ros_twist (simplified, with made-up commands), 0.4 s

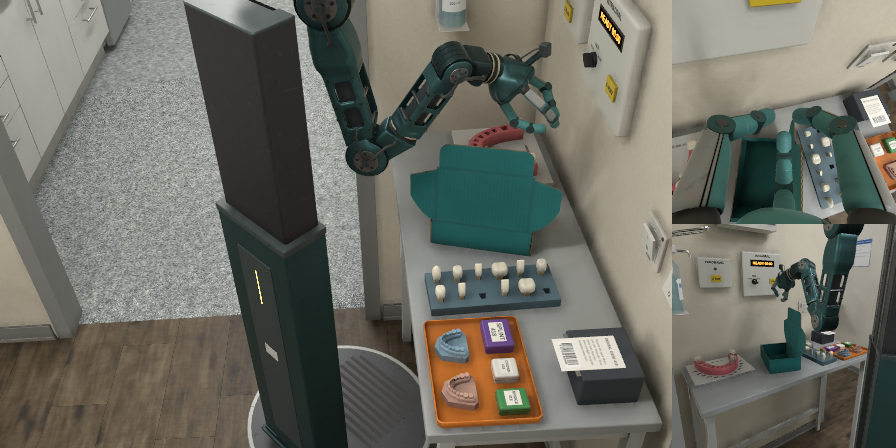R 369 -312 338, 36 -62 -70, -93 -21 -29, 24, tips 0 -21 152, 17 10 153, -18 10 153. Base. Camera -745 -1003 1135, 48 60 -63, 74 -67 -7

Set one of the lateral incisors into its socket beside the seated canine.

twist: {linear: {x: -0.176, y: -0.141, z: -0.108}, angular: {x: 0.73, y: -0.19, z: -0.64}}
gripper: {position: 0.024}
thumb: {thumb_x: 0.000, thumb_y: 0.000, thumb_z: 0.000}
index: {index_x: 0.000, index_y: 0.000, index_z: 0.000}
middle: {middle_x: 0.000, middle_y: 0.000, middle_z: 0.000}
cmd_vel: {linear: {x: 0.000, y: 0.000}, angular: {z: 0.000}}
